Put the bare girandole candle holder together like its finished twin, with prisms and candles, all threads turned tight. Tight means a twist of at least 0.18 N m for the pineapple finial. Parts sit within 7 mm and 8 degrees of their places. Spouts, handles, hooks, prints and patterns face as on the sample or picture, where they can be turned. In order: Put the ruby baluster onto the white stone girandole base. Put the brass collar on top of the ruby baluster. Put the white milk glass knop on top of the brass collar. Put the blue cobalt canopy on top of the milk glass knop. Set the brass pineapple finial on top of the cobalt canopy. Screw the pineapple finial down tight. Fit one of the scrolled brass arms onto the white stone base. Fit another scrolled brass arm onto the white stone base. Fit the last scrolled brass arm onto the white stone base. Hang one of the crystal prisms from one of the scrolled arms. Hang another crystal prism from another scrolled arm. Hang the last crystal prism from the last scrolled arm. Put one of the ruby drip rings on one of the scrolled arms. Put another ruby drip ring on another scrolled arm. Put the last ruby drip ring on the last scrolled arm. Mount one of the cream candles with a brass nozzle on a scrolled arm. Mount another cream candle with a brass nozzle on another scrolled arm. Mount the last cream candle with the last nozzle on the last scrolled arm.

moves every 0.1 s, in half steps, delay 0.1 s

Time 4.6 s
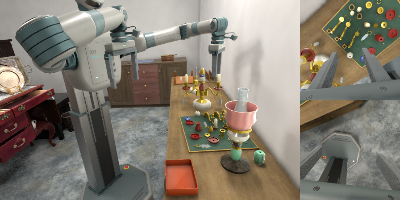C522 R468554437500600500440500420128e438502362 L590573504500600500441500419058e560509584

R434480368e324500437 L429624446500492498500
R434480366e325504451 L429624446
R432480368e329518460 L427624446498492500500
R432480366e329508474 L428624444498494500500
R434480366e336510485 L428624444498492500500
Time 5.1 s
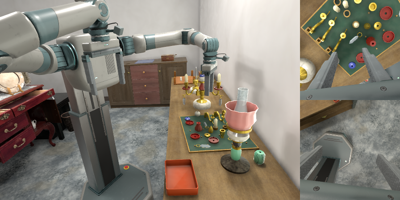C522 R456550412500600501440501420128e406503350 L577597494500600501445501416058e562518577

R434480366e346516493 L428624444
R434480366e360526500 L429620447500494500500
R434480366e373532505 L434612450498494500500
R434480368e385528510 L446594458498494500500
R434480368 L457572469
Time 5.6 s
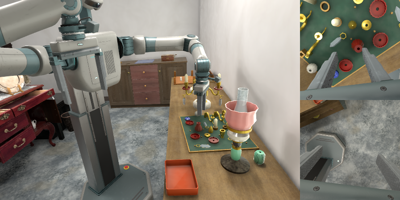C522 R446547388500600501440501420128e375507348 L565619484500600501448501414058e565529566

R434480368 L475542482
R434480368
R438480373
R442482381
R453484402e460504512
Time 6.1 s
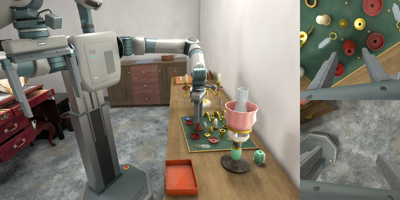C522 R432543360500600501440501420128e357512351 L560628479500600500450500413058e565534561

R465488426e471498509
R479492456e485494506
hold
hold
hold
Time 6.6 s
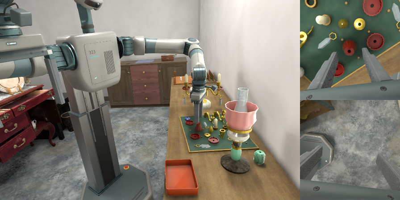C522 R427542348500600501440501420128e351512353 L560628479500600500450500413058e565534561

hold
hold
hold
R499496504
R499494506 L497498503
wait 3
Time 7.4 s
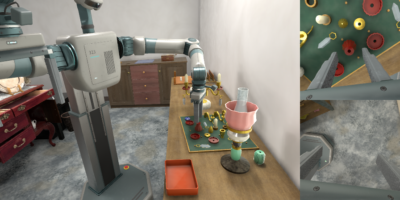C522 R427541348500600500439500420128e351512353 L559628479500600500450500413058e565534561

hold
R499498502 L503522503500498500500
L505548503
L503574503
L503582503e496538476
L500574502e496536483
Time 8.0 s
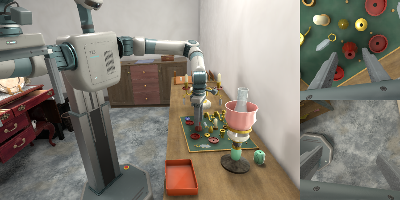C522 R427541348500600500440500420128e351512353 L560635480500600500451500413058e565537560

L501556504500500498500e496528484
L499534502
hold
hold
hold
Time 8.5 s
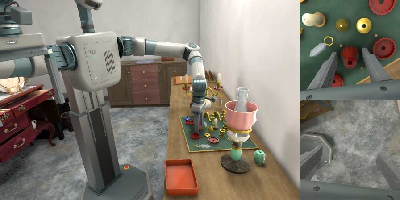C522 R427541348500600500440500420128e351512353 L560644480500600500451500413058e564542558

hold
L500498502500500500460
L499498502500500500460
L499498502500500500460
L499498502500500500490
L499498502500500500490
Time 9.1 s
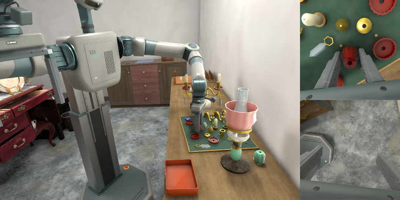C522 R427541348500600500440500420128e351512353 L560644480500600500451500413042e564543558

L500498502500500500490
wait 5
L499474502
L500448508
L506420533
L512404565
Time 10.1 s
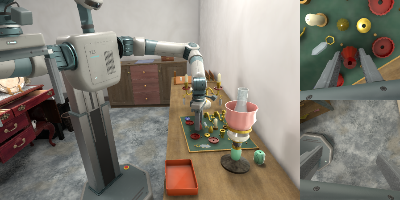C522 R427541348500600500440500420128e351512353 L560641480500600500451500413042e564541558

L519398594e492436603
L521398610
L523402616
L521402618
L523402618502498501500
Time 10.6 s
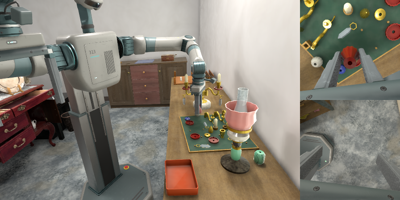C522 R427541349500600500440500420128e351511354 L564622498501600500451500413042e562530577

L523402618
L523404616
L523404618
L523404618
L523402618500498500500
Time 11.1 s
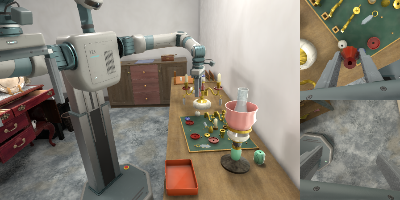C522 R427541349500600500440500420128e351511353 L569604520500600500451500413042e554523600

L521402618
L523402618
L521402618
L523404618
L523406618
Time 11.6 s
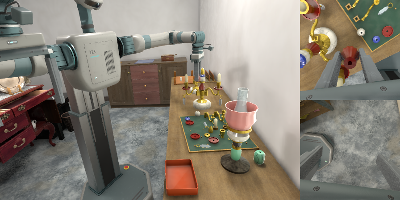C522 R427541349500600500440500420128e351511353 L573585542500600500452500412042e541520619

L524410622
L523424628502498500500
L527440635
L529466641
Re504498499 L530486647e440524548
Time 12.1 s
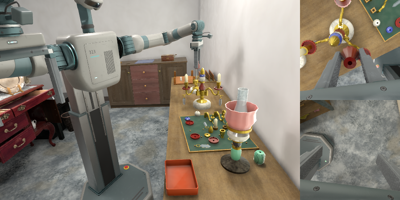C522 R427541349500600500440500420128e351511353 L578570566500600500453500412042e529521631

L529504649e440528542
L529516649
L528522648502498500500
L528524648
L530524647
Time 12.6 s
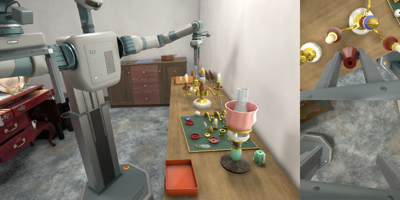C522 R427541349500600500440500420128e351511353 L584572594500600500453500412042e517526640

L530524647
L531524649501498498500e473510515
L531524649e480508511
L531524649e493510504
L530524647
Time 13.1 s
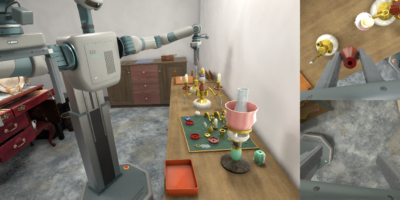C522 R427541349500600500440500420128e351511353 L590577623500600499454499411042e510528644

L529524643
L527522633
L521516610
L517510584502498500500
L511504551
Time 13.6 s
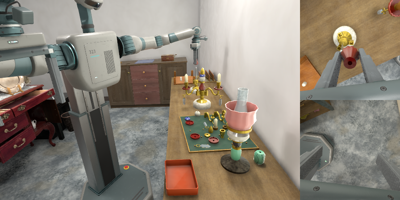C522 R427541349500600500440500420128e351511354 L595581648500600499454499411042e511527643

hold
hold
hold
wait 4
L497496497
hold
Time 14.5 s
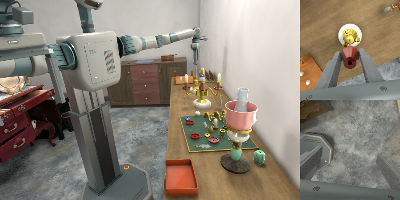C522 R427541349500600500440500420128e351511354 L596582653500600500455500411042e513526642

hold
hold
hold
L498512499
L500526498500502498500
L500532498
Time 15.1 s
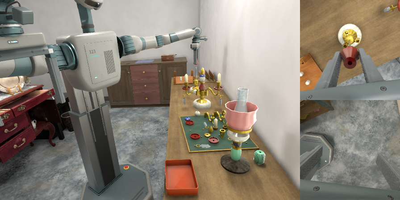C522 R427541349500600500440500420128e351511354 L596582652500600500455500411042e513526642

L498530500
L498526500
L496522501
L498514499
hold
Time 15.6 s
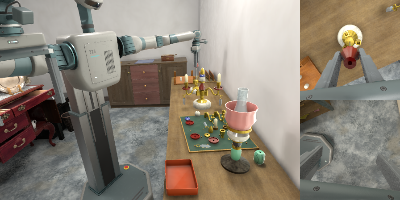C522 R427541349500600500440500420128e351511354 L597588652500600500454500411042e512527643

L498500499
hold
hold
L498518500
L498540500
L498566500e500510498
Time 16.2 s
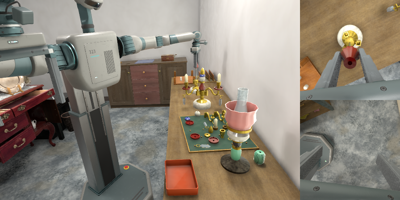C522 R427541349500600500440500420128e351511354 L597590652501600500454500411042e512527643

L498580500e501514498
L498588499
L496590499
L496584499
L496574501
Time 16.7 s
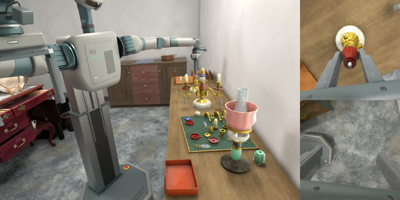C522 R427541349500600500440500420128e351511354 L597605652500600500454500411042e513529642

L496556501
L498540500
L498522499
hold
hold
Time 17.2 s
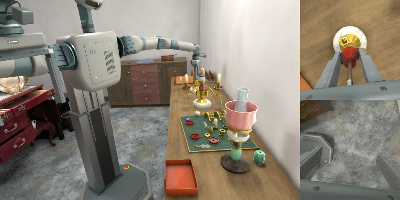C522 R427541349500600500440500420128e351511353 L597617652500600500454500411042e515529641

hold
hold
L498500500500500500512
hold
hold
hold
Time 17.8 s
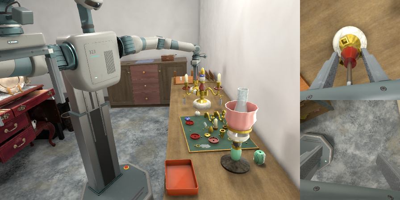C522 R427541349500600500440500420128e351511353 L597617652500600500454500411054e515529641

L496482501
L496458501
L498426500
L500398500
L503374495
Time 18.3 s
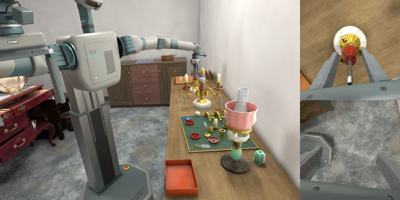C522 R427541349500600500440500420128e351511353 L597613652500600500454500411054e514529642

L506358492e506490499
L508358475502504500500e511490495
L508366449502510500500e517492492
L507390414502518501493
L504416384502524501500
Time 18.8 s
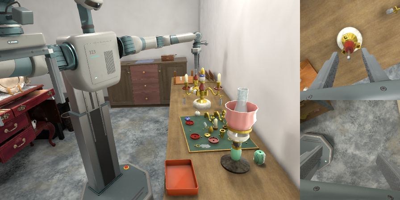C522 R427541349500600500440500420128e351511353 L598589649501600500453500412054e513527642

L501442362504528501500
L496458351502530500500
L493466347502530500500
L491466348502532500500
L491466348502532501500
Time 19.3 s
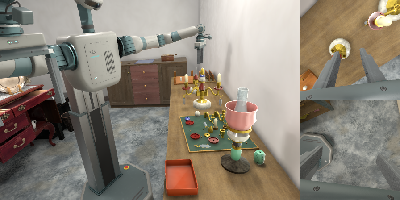C522 R427541349500600500440500420128e351511353 L599577625501600502438503421047e517525640

L491466346502532501500
L491466346500530502500
L491464346500530502500
L487466349502530501500
L485468347502532501500
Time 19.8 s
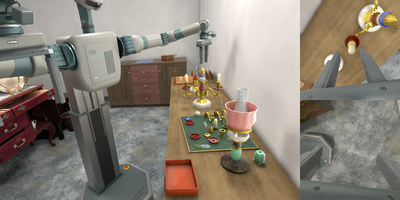C522 R427541349500600500440500420128e351511353 L598570595501600504423504436047e525522634

L483482348502532501500
Re502502500 L481502350502532501500e561476438
L479528355502530501500
L478552361502528500500
L478568368500528502500
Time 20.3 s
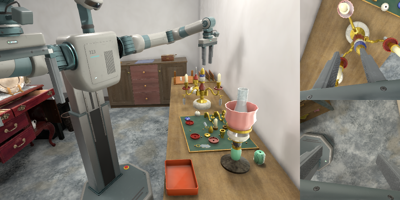C522 R427541349500600500440500420128e351511353 L596568566502600506412505453047e537518623

L477582372500526502500
L475584372500526502500
L473586373500526502500
L470584371500526502500e556508410
L468582372500528500500e554508408
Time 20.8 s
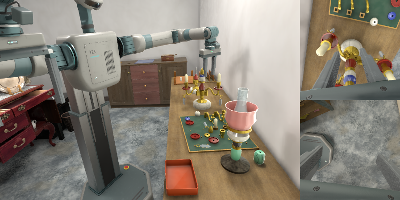C522 R427541349500600500440500420128e351511353 L592583541502600508405504470047e548518609

L468580372502528500500
L466580372502528500500
L462580373502526501500
L462580373500526502500
L461578374500526502500
